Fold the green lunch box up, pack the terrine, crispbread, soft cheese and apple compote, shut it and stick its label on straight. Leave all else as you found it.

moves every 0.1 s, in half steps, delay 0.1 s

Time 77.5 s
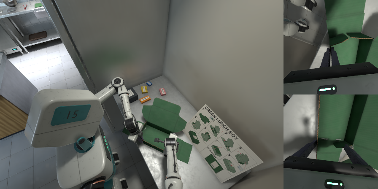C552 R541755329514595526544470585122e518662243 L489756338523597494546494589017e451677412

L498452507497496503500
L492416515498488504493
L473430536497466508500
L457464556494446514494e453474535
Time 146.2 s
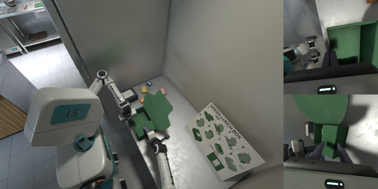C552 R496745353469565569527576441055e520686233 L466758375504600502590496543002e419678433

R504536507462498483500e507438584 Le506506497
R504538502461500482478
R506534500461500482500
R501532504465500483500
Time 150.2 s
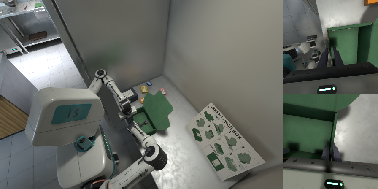C552 R493765348523597512543501410011e507657286 L466751376503600501590497544022e417676433

L560468482488452511489
L570488481487444512500e552490479
L571494480485442511486
L573494481485442511500
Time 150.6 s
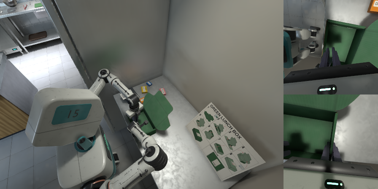C552 R493765348523597512543501410010e507658286 L479744372496600492568509573006e425672429

L572496477485442511494
L574496459486446508500
L570498440487454507500
L559512431491466505500e558506460
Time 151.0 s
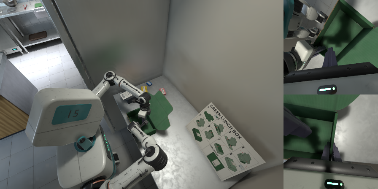C552 R493765348523597511543500410010e507658286 L495743365494598479531522593000e436673424

L546528435496478504500e551508461
L524536461497488500500e532516476
L508524488499496499500e507512496
Le499502501
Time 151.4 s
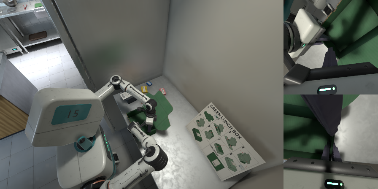C552 R493765348523597512543500410010e507657286 L503748354495597475516526595000e447676416

hold
R501500499 L503500500500500500500
R501500501500500500500
L500502500
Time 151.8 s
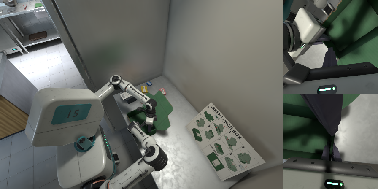C552 R493765348523597512543500410010e507658286 L503748354495596474515526595000e447676416

R500500500
hold
hold
R499500501 L496518501
R496502501 L494540503500502500500
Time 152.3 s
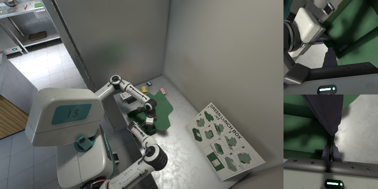C552 R493765348524596511543500409010e507658286 L503748354495597474515526595000e447676416

L494546503
L494542503501502504500
R498502504499498501500
hold
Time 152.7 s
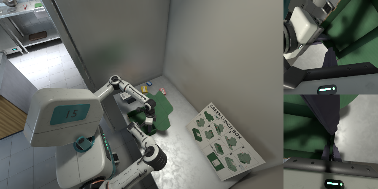C552 R493765348524596511542500409010e507658286 L503749354497596474516526595000e446677417

hold
R500500506501500501490 L496534501
L496508501501502501500
R498500507 L497478500
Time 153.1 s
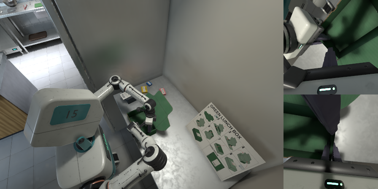C552 R493765348524597511543500410010e507658286 L503749354497596474516526595000e446677417

R498500507 L499456499500500500500
R500500500 L496448504500498500500e497470500
R512500486 L481460523507488502500e483466511
R524500475500500500500 L467474544515478502500e465464521
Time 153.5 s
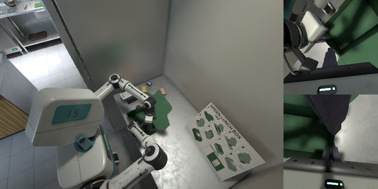C552 R493765349523597511543500410009e507658287 L503741354497597474516526595000e445673417

R529500470 L460480551518474502500
R531500469 L458480552517472503500
R531500469 L458480552517472503500
R529500470500502500500 L458480552518472502500
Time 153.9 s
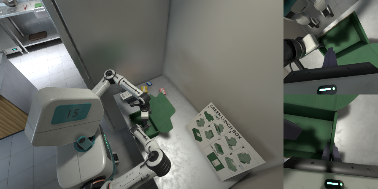C552 R498765342523597511543500410009e510657280 L495736364500599486497514599000e437666422

R529500470 L460480551518474502500
R532500467e508490468 L469480543515476502500
R541500456500502500500 L504488504510486502500
R546500452500502500520 L537498466
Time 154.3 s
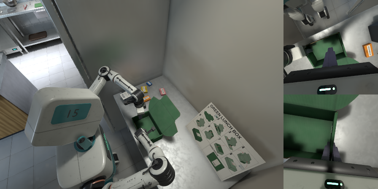C552 R505765335523597511542500409009e513655272 L486731375500600498477502597000e429662425

R532500467 L532502464
R512500489 L512500486e513492488
hold
R499500501
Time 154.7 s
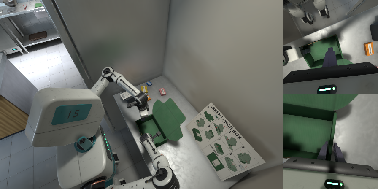C552 R512765328523597511542501409029e515655264 L492731370499600500475499597000e436660420

hold
R499494499
R489458497
R481418491e481446474
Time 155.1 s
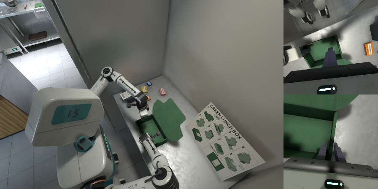C552 R512765328523597511542500409029e515655264 L492731370500600500475500597000e436660420

R478400488499500501500e476438465
R485400490496502504500e479450460
R510408493491502517500e492478459
R530420497488500525500e504500466
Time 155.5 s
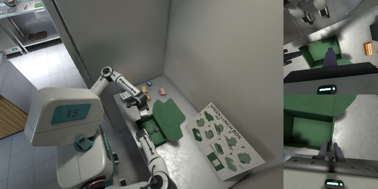C552 R508745326522597510541500409029e510643256 L491731370500600500475500597000e436660421

R523452498492498521500e506506483
R507486499e503504497
hold
hold
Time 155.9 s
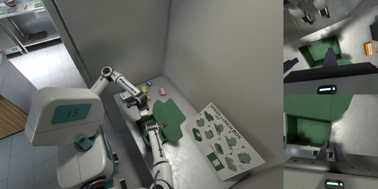C552 R512733326509599505542500409029e511643251 L492731370500600500475500597000e436660421

hold
hold
hold
R499500499
hold
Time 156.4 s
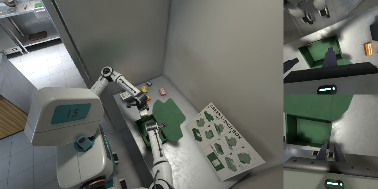C552 R512733326509599505542500409029e511643252 L491731370500600500475500597000e436660421

hold
hold
R480500535 L473500476
R465500562 L445500450
R471500546 L436500442
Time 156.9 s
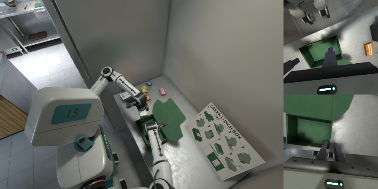C552 R510733329509599505542501409029e511643254 L489731368500600500475500597000e436659421

R490500515 L441500446
L466500463
L489500488
hold
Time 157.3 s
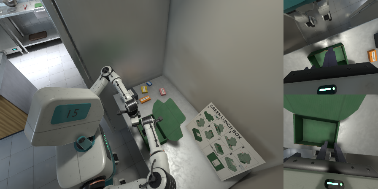C552 R506733334509599504542500409029e510643261 L478731357500600501475499597000e436657420

hold
B501500499
B505500490
B513500474
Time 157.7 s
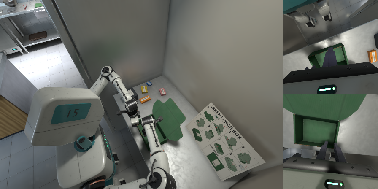C552 R507733334509599505542500409029e510643261 L477731357500600500476500597000e436658420

L503502497 B521499457
R506502497 L506502497 B527498445
R504502496500502500500 B531498439
B530499439
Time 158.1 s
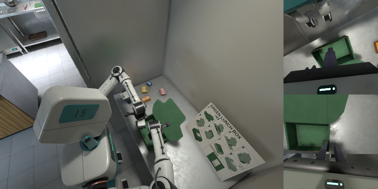C552 R518733325510599503531500405029e513643251 L492731351500600500487500599000e459658418

B526499446
B520499459
R497498501 B512499476
hold
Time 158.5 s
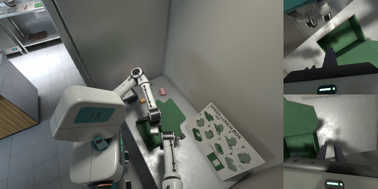C552 R532734310510599502514500401029e515643239 L511731341500600500504500600000e489658412

R495498504 L496498502
hold
hold
hold
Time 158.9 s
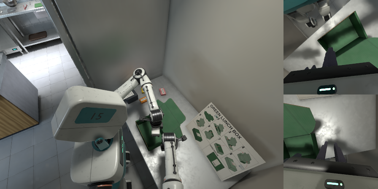C552 R532733310511599501512500401029e515643238 L512731340500600500505500600000e491658411

hold
R500500500
hold
hold
R500500500 L494500547500512500510
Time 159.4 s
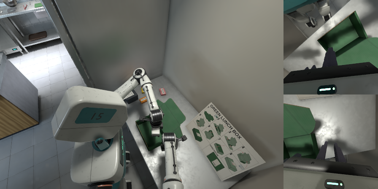C552 R533733309511599501512500401029e515643238 L512731340500600500505500600000e491658411

L488502592502526501515
L483504610502530501500
L484502608502532501522
L485500607502532501500e412524565
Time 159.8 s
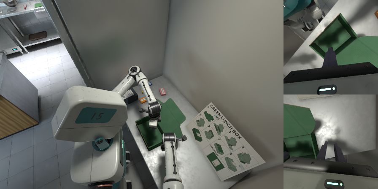C552 R533733310511599502512500401029e515643238 L510731356500600500520500598002e480662424

L486502608503530502508
L486502608503530502500
L484502608503530502507
L485502609503530502500
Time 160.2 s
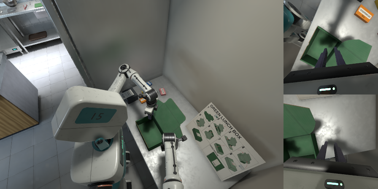C552 R533733309511599502512500401029e515643238 L506732379499600501543499590029e460669437

L486504608503530502507
L495506608503532502500
L508508606503532502508
L531514599502530501500
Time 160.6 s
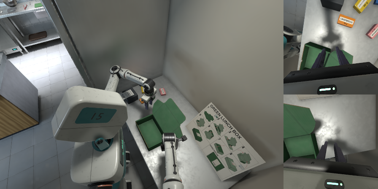C552 R533733309511599502512500401029e515643238 L504733403498600502563499578043e443676442

L550520593502530501507
L559524590504530500500e525494496
L563526587504530500507e535490495
L564524585503530499500e541492493
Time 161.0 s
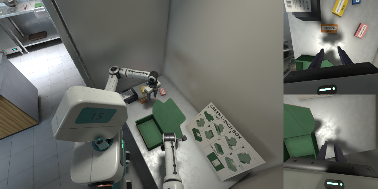C552 R533733309511599502512500401029e515643238 L513737424498600503579500562058e442677442

L563524587503530499507e544492491
L565524588503530499500
L566524586503530499507
L566526586505530499500
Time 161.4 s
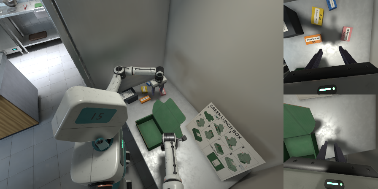C552 R533733309511599501512500401029e515643238 L526742444497600504591501542072e452675440

L564528585505530499505
L557540574503526499500
L548550558503522499500
L529534533504512498500
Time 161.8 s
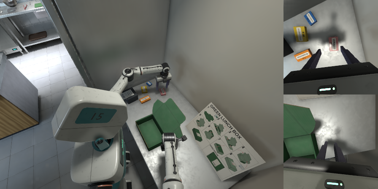C552 R533733309511599501512500401029e515643238 L538749462498600505598501522084e469678434

hold
L505500499
hold
hold
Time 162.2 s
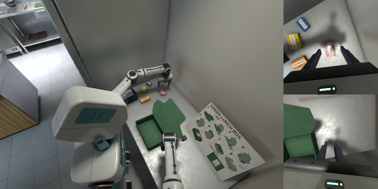C552 R533733309511599501512500401029e515643238 L541754466499600507599500516084e474680432

hold
L496524491500500500497
L493550484500498500500
L494556490
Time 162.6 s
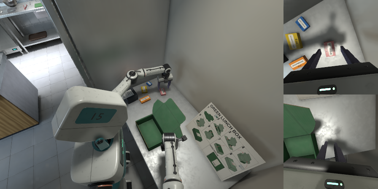C552 R533733309511599502512500401029e515643238 L541756465499600507599500517084e473681432

L498546496
L501532498
L503520499500500500497
L500510500
